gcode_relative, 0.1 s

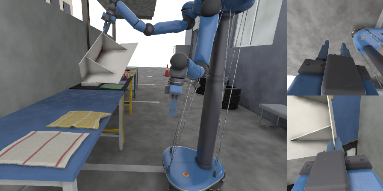R 757 -59 1393, 34 -2 -94, 94 -7 34, 7. L 336 553 986, 7 7 -99, -23 -97 -9, 40. Base. Camera 488 1200 1232, -3 -97 -26, -100 2 3

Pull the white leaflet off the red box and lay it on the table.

T1 G91 G1 X0.0 Y0.0 Z0.0 A-2.0 B0.3 C5.4 S0.5
